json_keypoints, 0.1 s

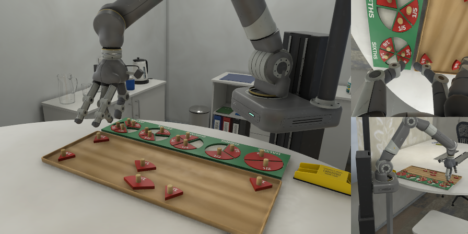R 611 8 71, 4 5 -100, 64 77 6, 20, tips 0 -23 176, 30 125 157, 0 20 178, -30 124 157. Base. Camera 666 904 393, -26 -90 -35, -96 27 1
{"arm": {"points": [606.7, 2.9, 190.5, 598.2, -6.9, 69.5, 623.6, 23.6, 71.8], "thumb": [0.0, -22.6, 176.0], "index": [30.3, 125.1, 156.6], "middle": [0.0, 20.4, 178.3], "ring": [-30.3, 124.3, 157.2]}, "base": [0.0, 0.0, 0.000]}

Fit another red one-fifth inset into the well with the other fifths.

{"arm": {"points": [642.5, 35.9, 189.3, 633.9, 26.6, 68.3, 662.8, 54.3, 70.8], "thumb": [0.0, -23.0, 175.9], "index": [30.3, 124.6, 156.7], "middle": [0.0, 20.5, 178.2], "ring": [-30.3, 124.7, 157.8]}}
